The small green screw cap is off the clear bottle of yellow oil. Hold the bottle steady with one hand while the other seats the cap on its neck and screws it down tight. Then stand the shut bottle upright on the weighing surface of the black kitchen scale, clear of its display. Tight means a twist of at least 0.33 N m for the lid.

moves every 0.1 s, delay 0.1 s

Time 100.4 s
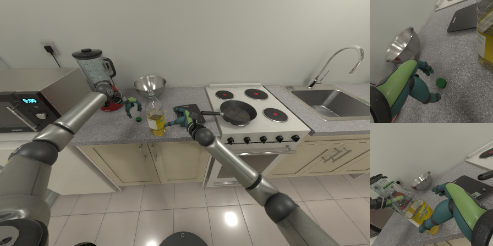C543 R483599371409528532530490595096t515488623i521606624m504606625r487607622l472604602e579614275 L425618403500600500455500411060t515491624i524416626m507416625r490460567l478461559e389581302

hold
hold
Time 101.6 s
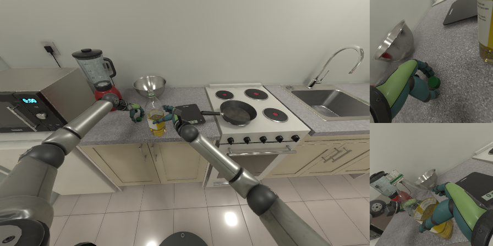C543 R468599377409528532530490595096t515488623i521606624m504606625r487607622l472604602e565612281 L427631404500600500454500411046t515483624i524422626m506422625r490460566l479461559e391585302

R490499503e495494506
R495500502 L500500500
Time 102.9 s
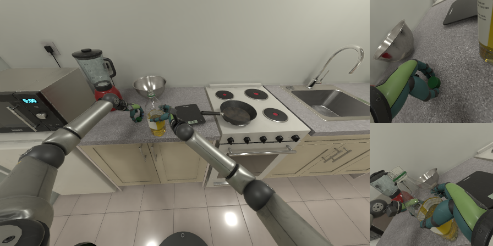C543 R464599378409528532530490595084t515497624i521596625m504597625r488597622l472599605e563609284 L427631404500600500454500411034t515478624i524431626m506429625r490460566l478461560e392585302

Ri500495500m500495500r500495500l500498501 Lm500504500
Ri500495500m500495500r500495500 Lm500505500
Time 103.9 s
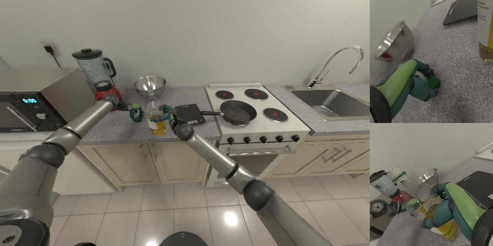C543 R464599378409528532530490595074t515499624i521589625m504588625r488585622l473585609e563609284 L427631404500600500454500411029t515478624i524433626m506434625r490460562l479461556e392585302

R500498500t500521500i500486500m500493500l500498500e504495504 L500478500
Rr500496500 L500465500r500499497l500499498
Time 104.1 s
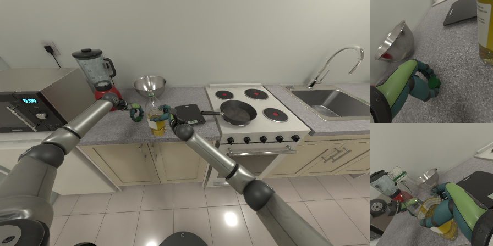C543 R464599378409528532530490595071t515502625i521588625m504587625r488584622l473585609e563609284 L427629404500600500454500411029t515478624i524433626m506434625r491460560l479461554e391584302

Rl500499500 L501456499499499500500
Rr500496500 L503450498500496500500
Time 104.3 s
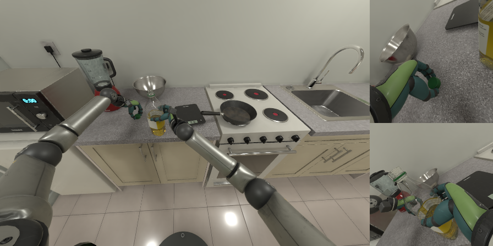C543 R464599378409528532530490595068t514503625i521587625m504585625r487584622l473583609e564608284 L427622404500600500454500411029t515478624i524433626m506434625r491460559l479460553e390582303

L507451496500492500500r499499499l500499499
L510455493500487500500
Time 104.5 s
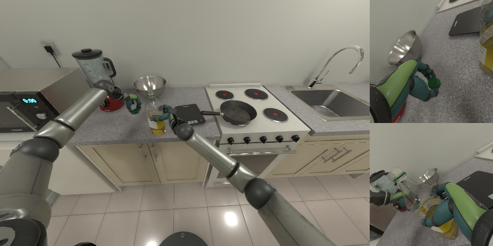C543 R464599378409528532530490595067t514503625i521586625m504585625r487583622l473583609e564608285 L427611404500600500456500410029t515478624i524433626m506434625r491459557l479460552e390578304

L513462491500484500500t501484496m500506497r499499499l500499499
L514467491499483500500t501482496i498510497m500507497r500499499
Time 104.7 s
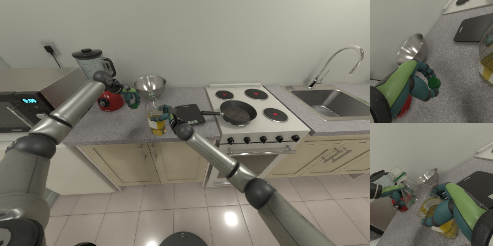C543 R464599378409528532530490595066t514504625i521586626m504585625r487582622l473583609e564608285 L429600402500600500465500406029t515478624i524433626m506434625r490459557l478459552e389575304

Rt503518500r500496499 L514469491499482500500t502480495i498511497m500508497
L514470490500482500500t502479495i498512497m500509497r500499499
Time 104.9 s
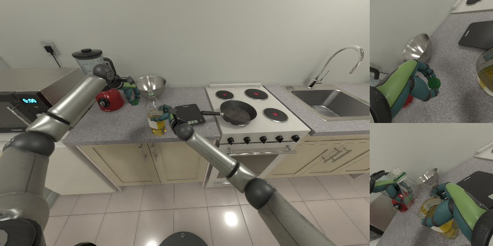C543 R464598378409528532530490595066t514504625i521586626m504584625r487582622l473583609e564608285 L432593400500600500478500403029t515477624i524433626m506434625r490458557l478458551e389573305

L514470490500482500500e507488510
L514470491499482500500
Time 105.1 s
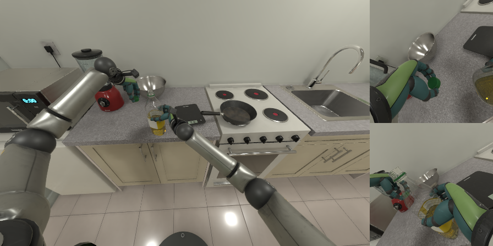C543 R464598378409528532530490595066t514504625i521585626m504584625r487582621l473583609e564608285 L435586398500600500492500400029t515477624i524433626m506434625r490458556l478458551e391571307

L514470491499483500500
L515469490500482500500
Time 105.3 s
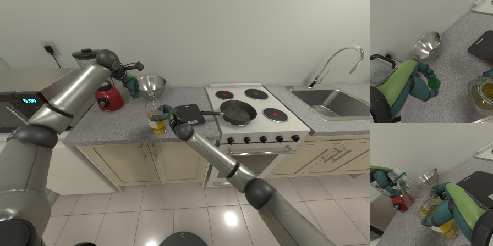C543 R464599378409528532530490595066t514504625i521585626m504584625r487582621l473583609e564608285 L438580396500600500506500400029t515477624i524433626m506434625r490457556l478458551e393568310

L514469490500482500500
L514470491499482500500
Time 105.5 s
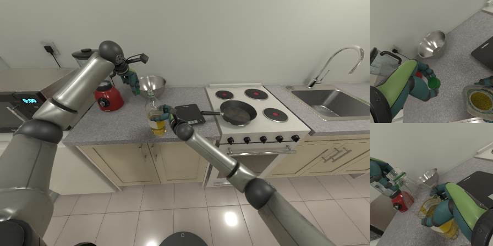C543 R464598378409528532530490595066t514504625i521585626m504584625r487582621l473583609e564608284 L441573394500600500519500402029t515477624i524433626m506434625r490457556l478458551e396566313

L514471491499483500500
L517476489500483500500e517478512
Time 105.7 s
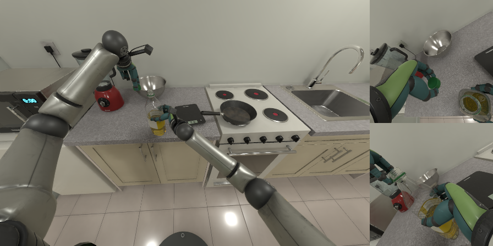C543 R464598378409528532530490595066t514504625i521585626m504584625r487582621l473583609e564608285 L445566392500600500533500406029t515477624i524433626m506434625r490457556l478458551e401563317

L520481486500482500500t502482496i499510497m500507497e512469509
L524488484499483500500t502484496i499509497e506460504
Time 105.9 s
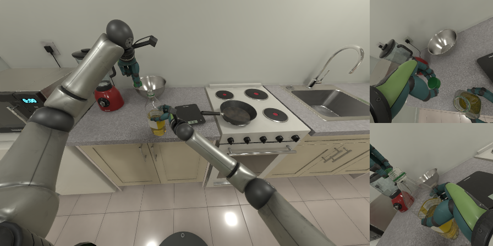C543 R464598378409528532530490595066t514504625i521585626m504584625r487582621l473583609e564608284 L448560389500600500545500411029t515477624i524433626m506434625r490457556l478458551e405558319

L525496483499485500500t502482496i499510497e503454500
L523502484500487500500t502480495i498511497m500508497e504460498
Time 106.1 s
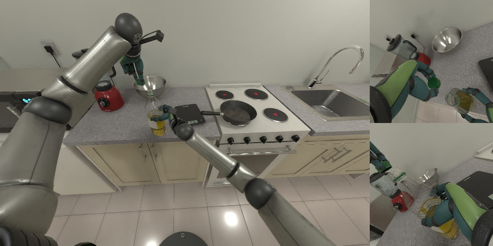C543 R464598378409528532530490595066t514504625i521585626m504584625r487582621l473583609e564608284 L453557386500600500556500417029t515477624i524434626m506434625r490457556l478458551e406550320

L520505485500488500500t502479495e507468499
L516505489499491500500e508478500
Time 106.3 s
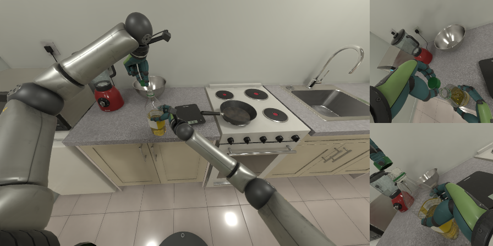C543 R464598378409528532530490595066t514504625i521585626m504584625r487582621l473583609e564608285 L458558382500600500565500424029t515477624i524434626m506434625r490457556l478458551e407541320

L511503493499495499500i499512497e506485500
L506502496499497499500t502482496i499510497m500507498e503491499
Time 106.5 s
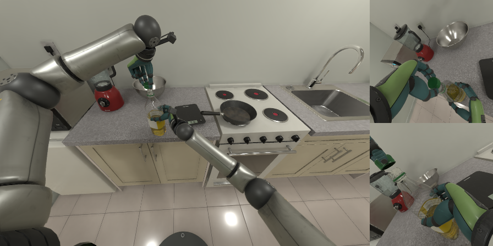C543 R464598378409528532530490595066t514504625i521585626m504584625r487582621l473583609e564608285 L462559379499600500570500429029t515477624i524433626m506434625r490457556l478458551e409535320

Lt502485496i499509497m500506498e501494499
L501500499t502485497
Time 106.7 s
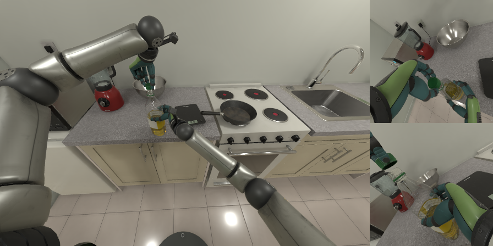C543 R464598378409528532530490595066t514504625i521585626m504584625r487582621l473583609e564608285 L463559379500600499572500431029t515477624i524434626m506434625r490457556l478458551e409533320

Li498509498
hold
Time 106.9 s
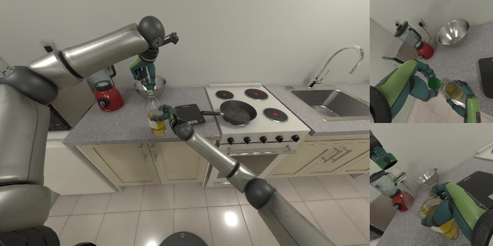C543 R464598378409528532530490595066t514504625i521585626m504584625r487582621l473583609e564608285 L464559378500600499572499431029t515478624i524434625m506434625r490457556l478458551e409533320

hold
L499501500
